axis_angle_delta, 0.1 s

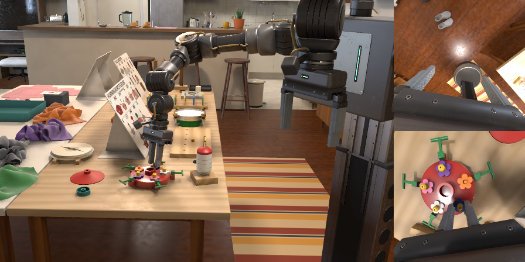R 539 -396 58, 17 8 -98, 28 -96 -3, 25. L 544 296 369, 0 0 -100, 0 -100 0, 110. Base. Camera 1104 792 597, -50 -81 -31, -85 52 2

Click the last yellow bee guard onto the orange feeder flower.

right position: 0.0 0.0 0.8; rotation: -0.05 0.08 -1.00 0.3
left position: 0.0 -0.1 0.0
